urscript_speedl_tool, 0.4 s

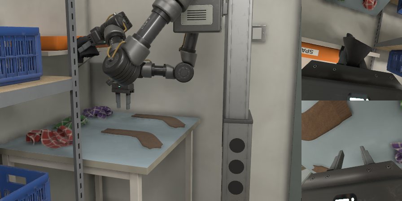R -145 354 1765, 0 100 0, -83 0 56, 50. L -288 53 1501, -81 50 30, -35 1 -94, 23. Base. Camera 1236, 0 18 98, 100 1 0

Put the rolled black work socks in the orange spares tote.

speedl(in_tool([0.000, 0.000, 0.000, 0.00, 0.00, 0.00]), a=5) # right
rq_move(139) # right
speedl(in_tool([-0.194, -0.039, -0.066, 0.04, 0.09, 0.03]), a=5) # left
rq_move(206) # left
set_base([0.000, 0.000, 0.000])
